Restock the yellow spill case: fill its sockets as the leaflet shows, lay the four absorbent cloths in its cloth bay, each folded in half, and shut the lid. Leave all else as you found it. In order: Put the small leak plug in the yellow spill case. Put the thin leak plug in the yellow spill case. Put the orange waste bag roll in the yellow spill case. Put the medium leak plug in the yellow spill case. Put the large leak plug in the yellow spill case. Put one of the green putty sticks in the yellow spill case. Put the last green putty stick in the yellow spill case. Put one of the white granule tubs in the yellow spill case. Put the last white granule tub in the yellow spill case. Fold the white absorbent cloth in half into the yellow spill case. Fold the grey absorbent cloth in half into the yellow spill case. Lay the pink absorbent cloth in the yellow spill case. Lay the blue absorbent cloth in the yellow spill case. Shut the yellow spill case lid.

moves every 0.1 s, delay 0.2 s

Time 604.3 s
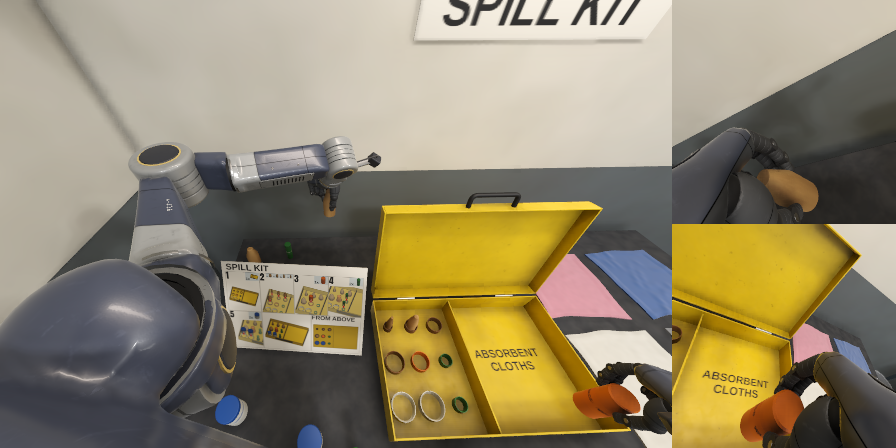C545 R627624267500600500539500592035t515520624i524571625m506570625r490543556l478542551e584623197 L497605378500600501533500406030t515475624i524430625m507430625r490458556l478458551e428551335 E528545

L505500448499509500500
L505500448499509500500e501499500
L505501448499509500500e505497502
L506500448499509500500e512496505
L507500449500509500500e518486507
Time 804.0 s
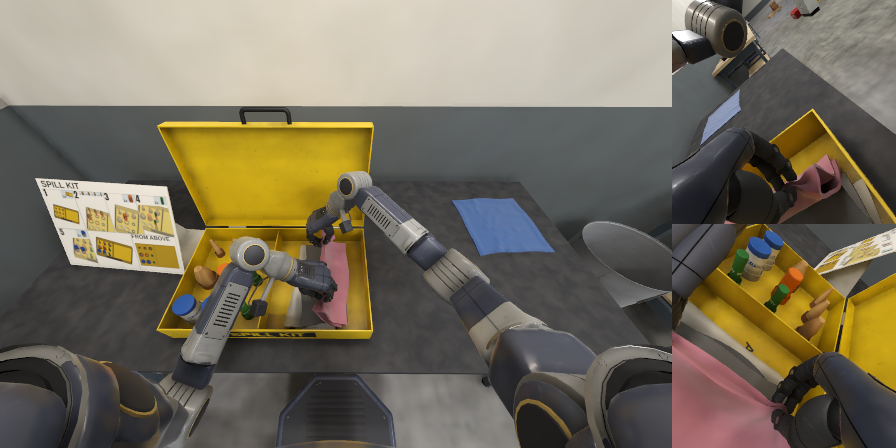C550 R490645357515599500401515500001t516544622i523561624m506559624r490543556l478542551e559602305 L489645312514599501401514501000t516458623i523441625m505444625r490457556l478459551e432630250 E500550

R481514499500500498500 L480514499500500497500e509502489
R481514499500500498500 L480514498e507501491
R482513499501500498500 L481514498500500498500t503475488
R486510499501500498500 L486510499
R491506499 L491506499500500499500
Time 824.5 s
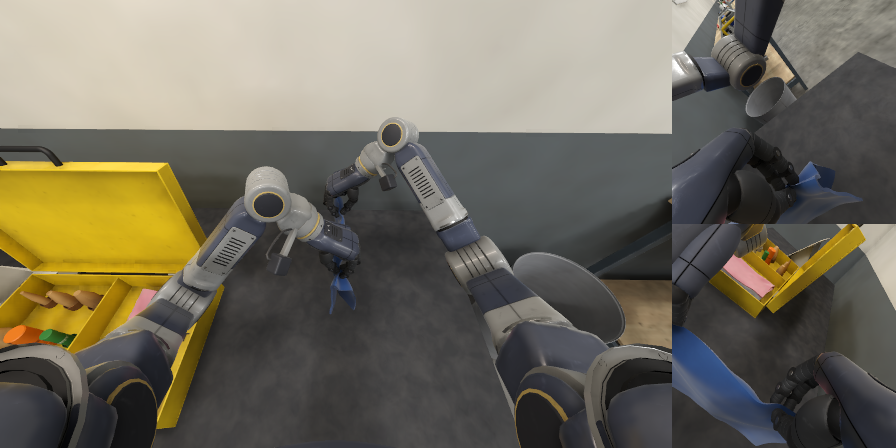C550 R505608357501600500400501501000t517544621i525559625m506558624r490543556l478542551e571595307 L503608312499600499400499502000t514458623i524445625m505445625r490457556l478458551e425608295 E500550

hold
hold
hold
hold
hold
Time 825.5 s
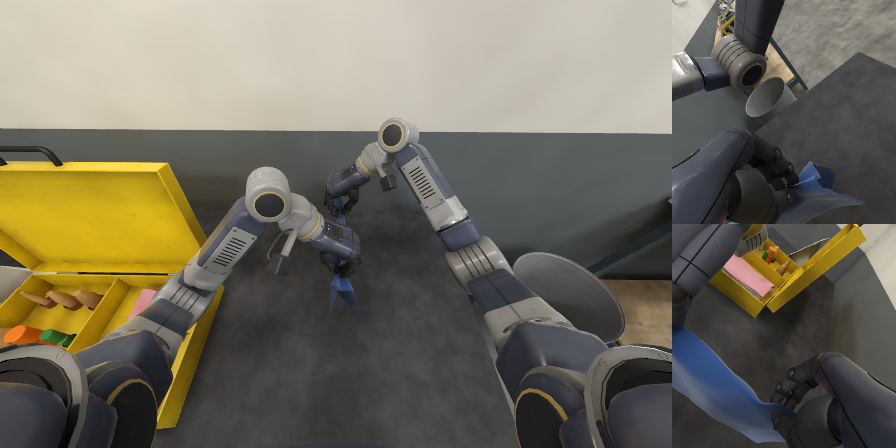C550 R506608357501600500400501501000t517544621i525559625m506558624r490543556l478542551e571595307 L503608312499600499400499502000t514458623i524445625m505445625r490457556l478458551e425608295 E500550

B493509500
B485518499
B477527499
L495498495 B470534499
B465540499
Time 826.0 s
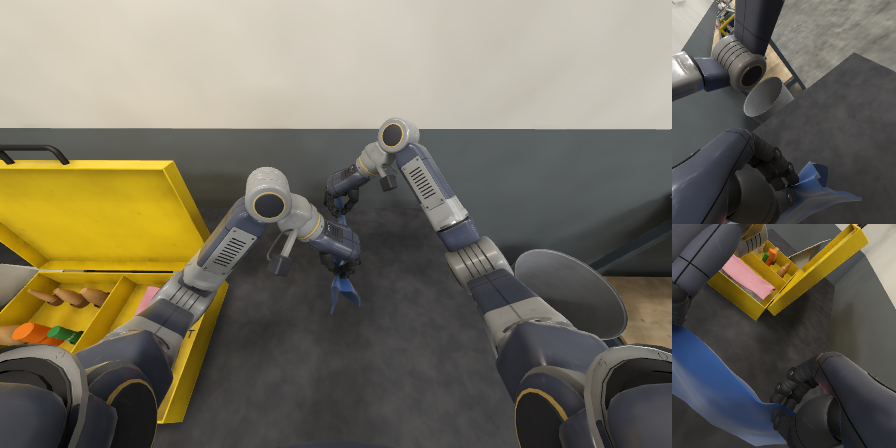C550 R505609356500600500400500501000t517544621i525559625m506558624r490543556l478542551e569595305 L503608311498600499400498502000t514458623i524445625m505445625r490457556l478458551e423608293 E500550

B462545498
B460547498
B459547498
B460546498
B463543498
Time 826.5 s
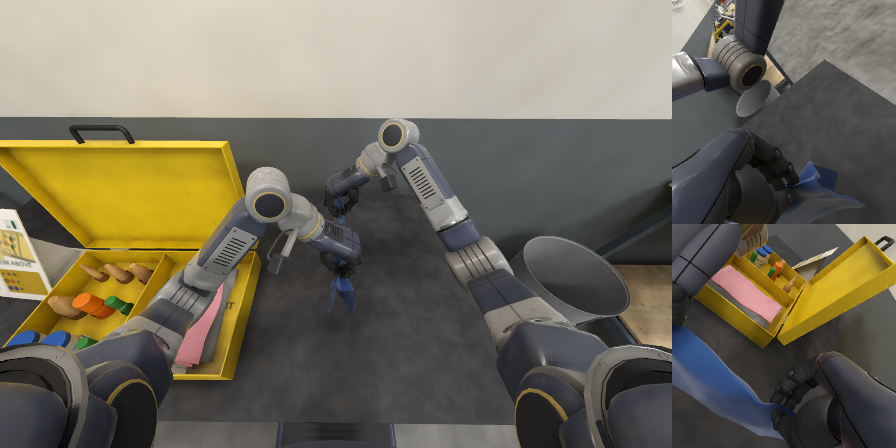C550 R506608357501600500400501501000t517544621i525559625m506558624r490543556l478542551e571595307 L503608312499600499400499502000t514458623i524445625m505445625r490457556l478458551e426608295 E500550

B467538499
B473532499
B480524499
B487515499
B495506500
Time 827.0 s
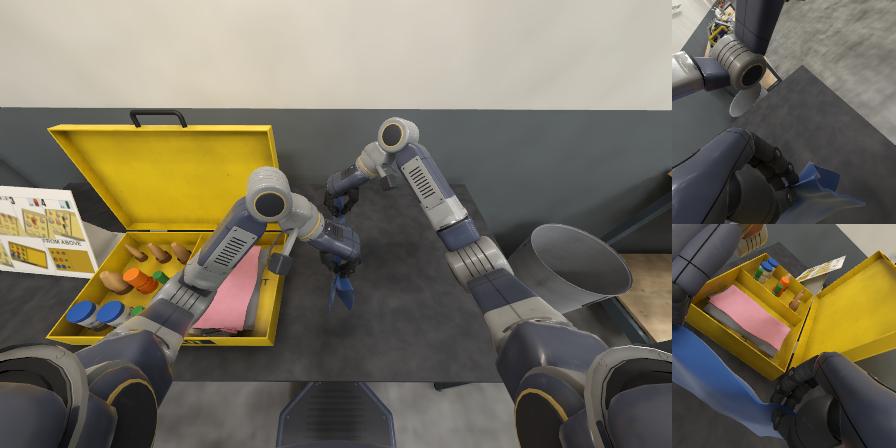C550 R506608358501600500400501501000t517544621i525559625m506558624r490543556l478542551e572595308 L504608313499600500400499502000t514458623i524445625m505445625r490457556l478458551e427608296 E500550

B500505500
B500512500
B499523500
B499532501
B498540501
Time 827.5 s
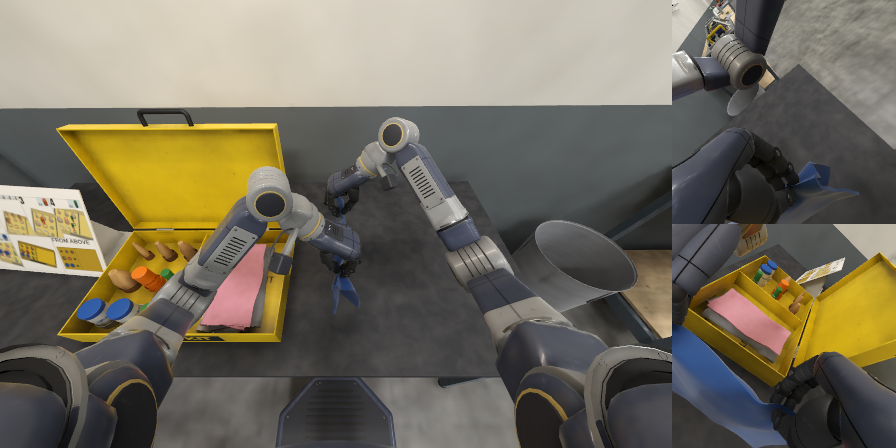C550 R505609357500600500400500501000t517544621i525559625m506558624r490543556l478542551e568595306 L502608312498600499400498502000t514458623i524445625m505445625r490457556l478458551e423607294 E500550

B498548501
B498554501
B498557500
B498560500
B498563501
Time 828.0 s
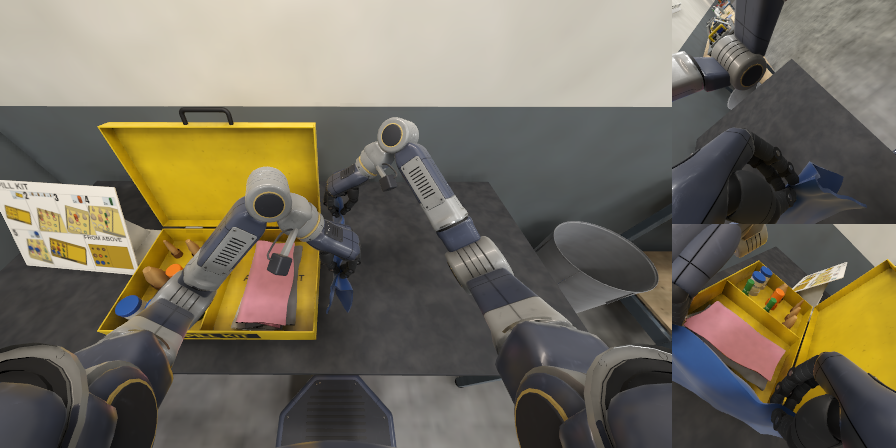C550 R506608357501600500400501501000t517544621i525559625m506558624r490543556l478542551e571595307 L503608312499600499400499502000t514458623i524445625m505445625r490457556l478458551e425608295 E500550

B497564501
B497564501
B498562501
B498558501
B498553501
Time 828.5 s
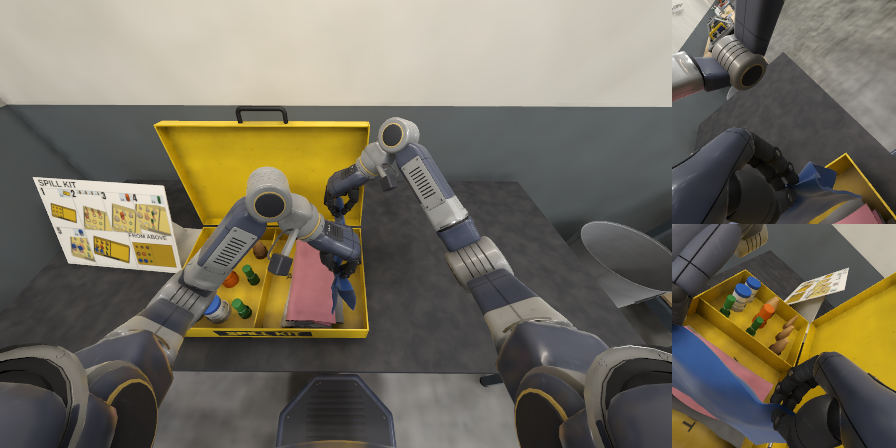C550 R506608357501600500400501501000t517544621i525559625m506558624r490543556l478542551e572595307 L504608312499600499400499502000t514458623i524445625m505445625r490457556l478458551e426608295 E500550

B498547501
B499539500
B499531500
B499523501
B499515501
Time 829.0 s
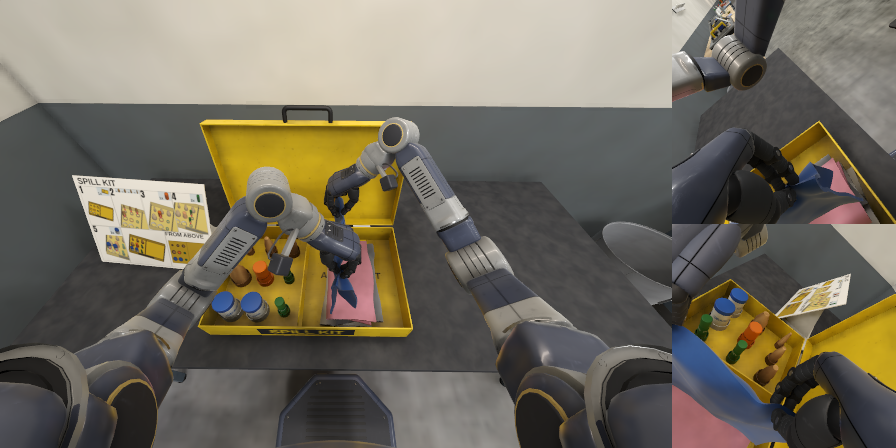C550 R506608357501600500400501501000t517544621i525559625m506558624r490543556l478542551e572595307 L504608312499600499400499502000t514458623i524445625m505445625r490457556l478458551e427608295 E500550

hold
hold
hold
hold
hold
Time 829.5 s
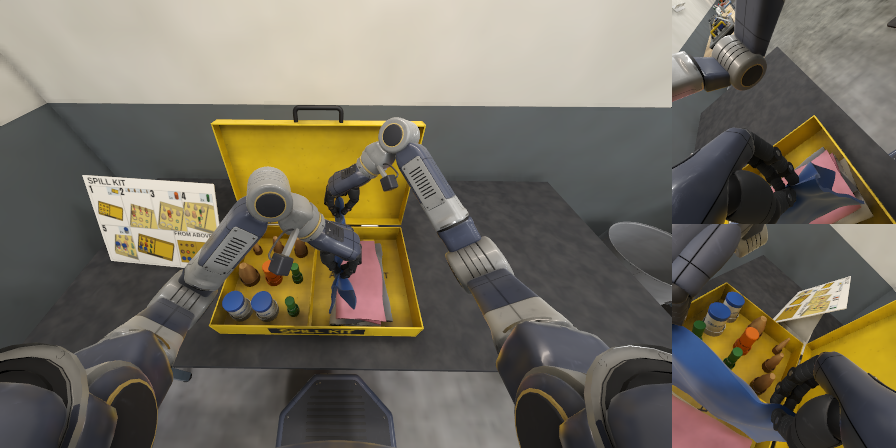C550 R506608357501600500400501501000t517544621i525559625m506558624r490543556l478542551e571595307 L503608312499600499400499502000t514458623i524445625m505445625r490457556l478458551e425608295 E500550

hold
hold
hold
hold
hold
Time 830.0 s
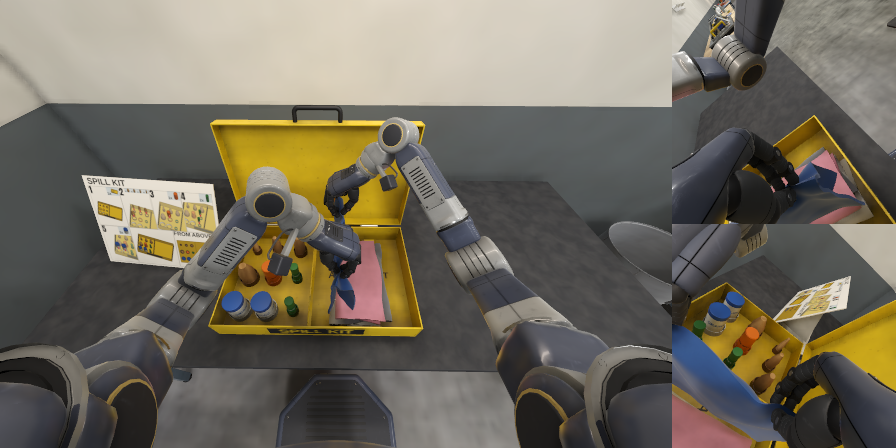C550 R506608357501600500400501501000t517544621i525559625m506558624r490543556l478542551e571595307 L503608312499600499400499502000t514458623i524445625m505445625r490457556l478458551e426608295 E500550

hold
hold
hold
hold
hold
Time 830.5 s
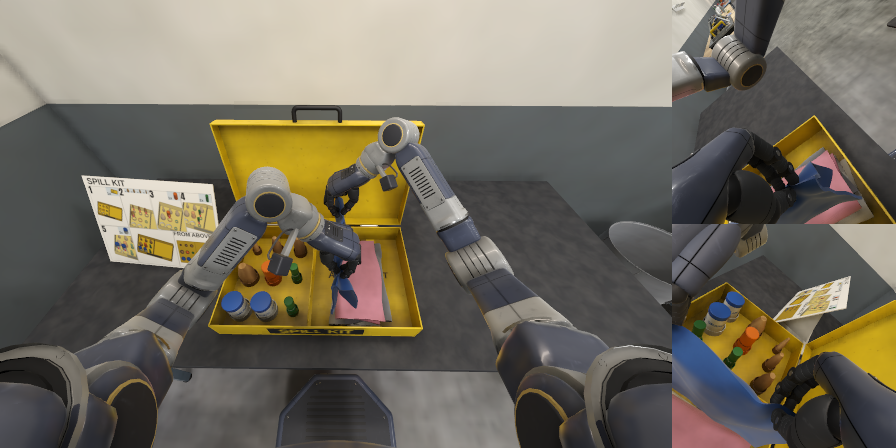C550 R506608357501600500400501501000t517544621i525559625m506558624r490543556l478542551e571595307 L503608312499600499400499502000t514458623i524445625m505445625r490457556l478458551e425608295 E500550

hold
hold
hold
hold
R495503499 L495503499
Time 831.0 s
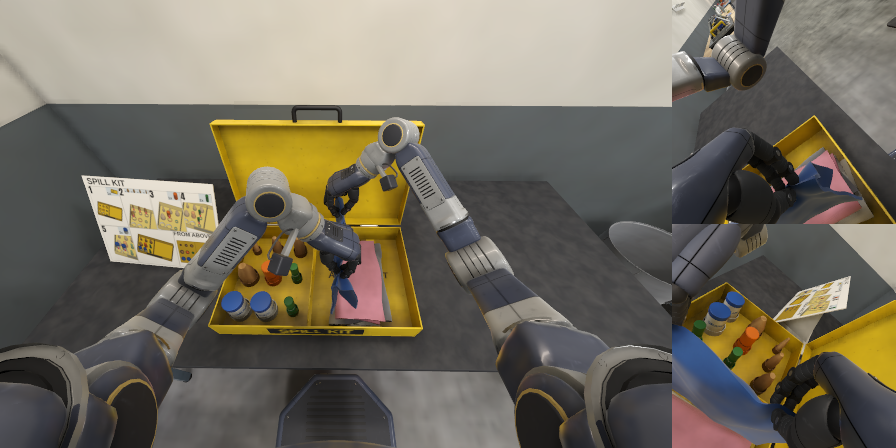C550 R506608357501600500400501501000t517544621i525559625m506558624r490543556l478542551e571595307 L503608312499600499400499502000t514458623i524445625m505445625r490457556l478458551e425608295 E500550

R489507500 L490507500
R484510500 L485511500
R480511501 L482513501500500499500
R480513501500500501500 L482514501
R481513501 L483515501
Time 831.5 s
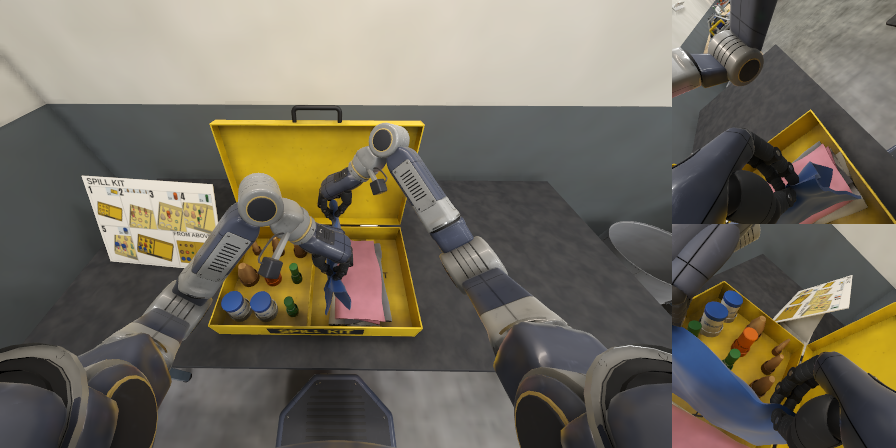C550 R499613358501600500400501501000t517544621i525559625m506558624r490543556l478542551e567596307 L497613313499600499400499502000t514458623i524445625m505445625r490457556l478458551e422612288 E500550

R486515501 L488517501501500500500
R491517500 L494519500
R498520499 L500520499
R504521499 L505520499
R511517499500500502500 L512516499500499502500
